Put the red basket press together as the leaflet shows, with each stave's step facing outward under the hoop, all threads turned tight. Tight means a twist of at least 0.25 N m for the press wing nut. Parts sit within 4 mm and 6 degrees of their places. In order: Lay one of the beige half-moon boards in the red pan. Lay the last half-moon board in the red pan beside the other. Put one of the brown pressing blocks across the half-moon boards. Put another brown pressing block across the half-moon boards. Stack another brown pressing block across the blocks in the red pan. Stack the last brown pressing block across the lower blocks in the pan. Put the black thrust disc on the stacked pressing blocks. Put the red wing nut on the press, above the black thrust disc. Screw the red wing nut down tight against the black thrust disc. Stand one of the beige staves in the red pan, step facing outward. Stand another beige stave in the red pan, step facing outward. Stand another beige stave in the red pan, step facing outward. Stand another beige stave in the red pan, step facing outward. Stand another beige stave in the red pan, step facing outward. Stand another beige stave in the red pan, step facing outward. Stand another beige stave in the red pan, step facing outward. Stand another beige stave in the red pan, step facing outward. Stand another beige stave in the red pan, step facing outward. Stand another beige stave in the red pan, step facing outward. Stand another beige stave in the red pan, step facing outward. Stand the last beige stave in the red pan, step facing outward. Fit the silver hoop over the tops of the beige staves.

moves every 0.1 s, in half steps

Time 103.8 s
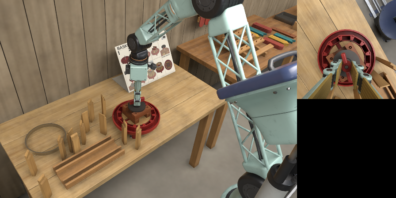C540 R500731519500600500500500400027e556568451

R500500500500536500500
R500500500500524500500
R500500500500514500500
hold
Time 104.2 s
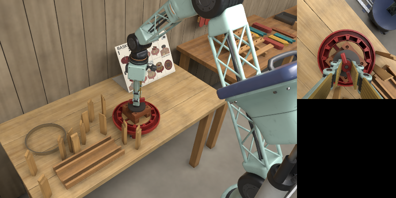C540 R500731519500600500484500401027e556568451

hold
R500500500500506500520
hold
hold
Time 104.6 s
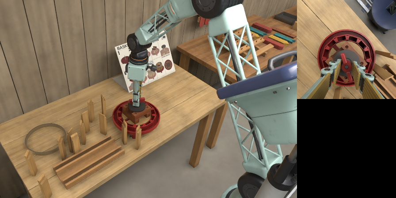C540 R500731519500600500483500402042e556568451

hold
hold
hold
R500496500
R500480500
